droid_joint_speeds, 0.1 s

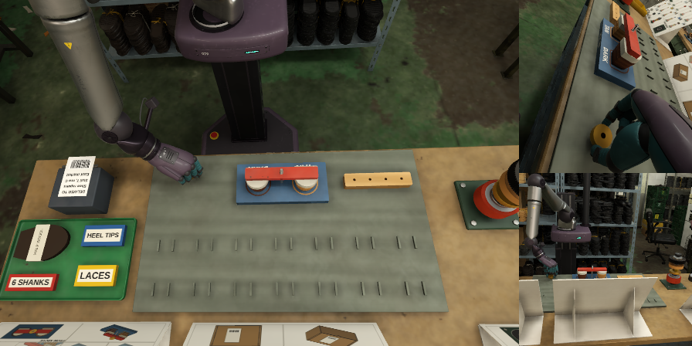R joints 40 52 8 110 -131 -41 30, 405 -97 883, 0 0 -100, 31 95 0, 17, tips 16 23 124, 15 67 125, 7 43 65, -10 41 58, -21 40 53. Torso joints 788. Base. Camera 735 142 1634, -39 -6 -92, 0 100 -7

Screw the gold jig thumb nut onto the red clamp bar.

[-0.14, -0.29, 0.02, 0.16, 0.04, -0.04, 0.18, 0.98, 0.000, 0.000, 0.000, 0.000, 0.000, 0.000, 0.000, 0.000, 0.000, 0.000, 0.000, 0.000, 0.000, 0.000, 0.000, 0.000, 0.000, 0.000, 0.00]
